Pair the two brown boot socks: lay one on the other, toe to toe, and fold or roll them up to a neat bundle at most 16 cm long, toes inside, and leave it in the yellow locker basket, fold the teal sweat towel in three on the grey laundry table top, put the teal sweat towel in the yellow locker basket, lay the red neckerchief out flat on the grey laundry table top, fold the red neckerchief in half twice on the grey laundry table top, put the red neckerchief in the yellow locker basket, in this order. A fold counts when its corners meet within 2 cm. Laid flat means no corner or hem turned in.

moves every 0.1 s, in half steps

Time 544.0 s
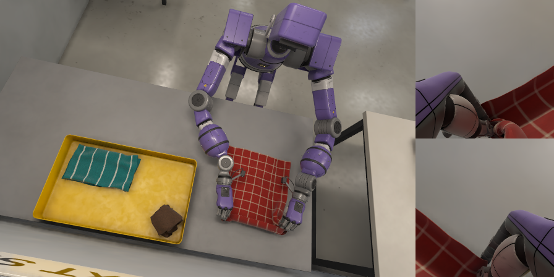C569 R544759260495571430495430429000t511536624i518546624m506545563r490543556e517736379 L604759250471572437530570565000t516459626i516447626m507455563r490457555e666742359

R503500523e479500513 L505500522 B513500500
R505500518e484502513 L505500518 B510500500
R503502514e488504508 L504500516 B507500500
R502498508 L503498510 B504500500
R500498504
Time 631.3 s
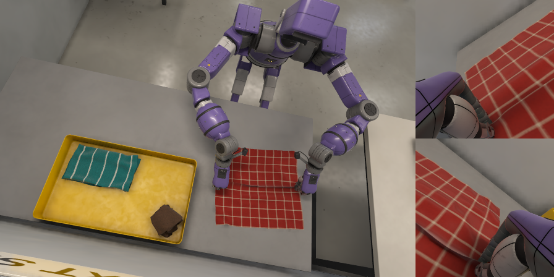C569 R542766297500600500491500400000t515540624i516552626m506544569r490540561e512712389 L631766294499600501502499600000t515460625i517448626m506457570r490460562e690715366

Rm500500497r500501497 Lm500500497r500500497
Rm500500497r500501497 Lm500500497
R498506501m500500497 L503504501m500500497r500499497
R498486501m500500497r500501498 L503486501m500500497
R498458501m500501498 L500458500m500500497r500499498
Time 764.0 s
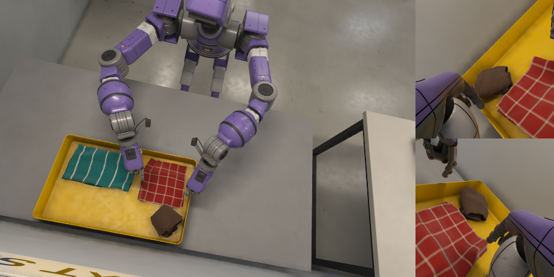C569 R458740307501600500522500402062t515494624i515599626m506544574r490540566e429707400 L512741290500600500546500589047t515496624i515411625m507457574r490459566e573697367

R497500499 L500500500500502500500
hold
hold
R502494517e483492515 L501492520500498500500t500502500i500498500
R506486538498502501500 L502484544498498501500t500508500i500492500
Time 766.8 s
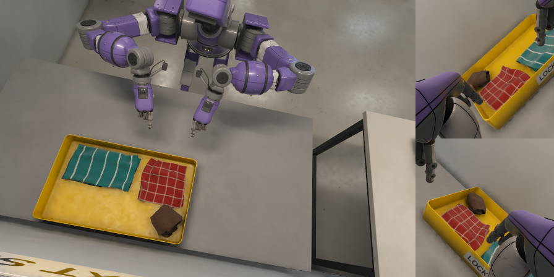C569 R466721355500600492508492401062t515494624i515599626m506544574r490540566e407699427 L514721347497600492540509591063t515506624i515400625m507457574r490459566e602678379

hold
hold
hold
hold
hold
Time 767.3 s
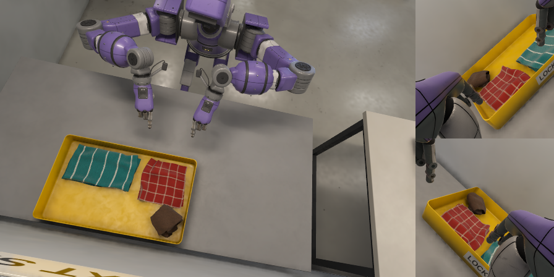C569 R466721355500600492508492401062t515494624i515599626m506544574r490540566e407699427 L514721347497600492540509591063t515506624i515400625m507457574r490459566e602678379

done
